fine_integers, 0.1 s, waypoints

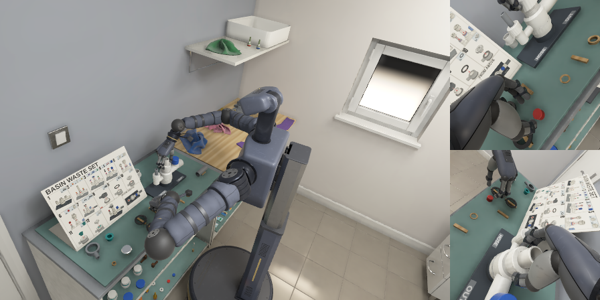R 523 -48 159, 0 -1 -100, 17 98 -1, 46, tips 15 16 124, 23 77 125, 6 77 125, -10 43 56, -22 41 51. L 397 188 74, 1 0 -100, -87 50 0, 39, tips 15 -20 124, 24 -74 125, 6 -74 126, -10 -40 66, -21 -39 59. Base. Camera -96 983 1131, 23 -79 -57, -92 -37 14
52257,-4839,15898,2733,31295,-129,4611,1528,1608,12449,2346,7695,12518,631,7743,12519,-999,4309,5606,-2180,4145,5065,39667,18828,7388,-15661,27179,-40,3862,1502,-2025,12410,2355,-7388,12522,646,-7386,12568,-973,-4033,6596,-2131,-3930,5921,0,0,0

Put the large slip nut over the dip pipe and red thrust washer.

52371,-4638,15785,10593,29580,-115,3146,1642,3476,12137,2246,6763,12459,667,7024,12410,-1011,4332,5596,-2141,4146,5059,39728,18879,7329,-15481,27272,34,3836,1511,-2026,12390,2422,-7343,12495,645,-7404,12573,-975,-4037,6604,-2110,-3930,5928,8,0,8
